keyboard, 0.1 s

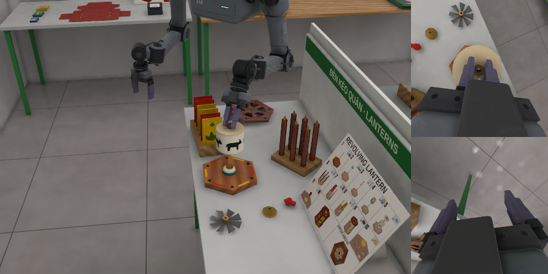R -312 948 1889, 0 100 0, -78 0 63, 94. L 74 832 1394, -27 81 -52, -88 0 47, 22. Base. Camera 1080, -1 54 84, 100 2 0

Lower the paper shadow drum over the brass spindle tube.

L> f14 w1 x6
